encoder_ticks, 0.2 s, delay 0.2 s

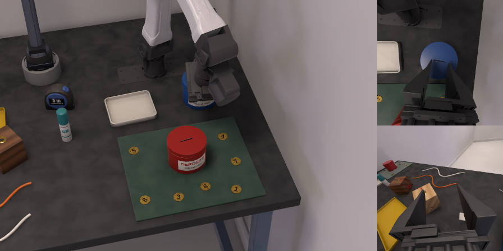R joints -61 15 137 65 16 54, 301 -379 119, 77 60 -22, 61 -79 -3, 75. L joints -17 11 110 85 100 -23, 207 395 94, -46 4 -88, 13 99 -3, 36. Camera 1356 94 1136, -68 16 -72, 23 97 0
1351,2220,3604,2786,2227,2660,75,1850,2168,3301,3019,3187,1788,36

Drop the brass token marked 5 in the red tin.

1351,2220,3604,2786,2227,2660,75,1850,2163,3299,3020,3188,1785,36
